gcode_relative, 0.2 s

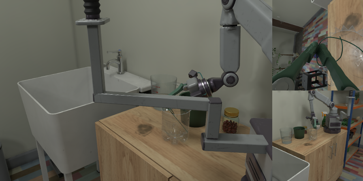R 279 309 154, 0 91 -42, 18 -42 -89, 0. Camera -526 299 519, 92 13 -37, 13 -99 -3

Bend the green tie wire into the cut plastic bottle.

G91 G1 X1.6 Y0.9 Z-3.7 A-0.9 B0.2 C-0.5 S0.0
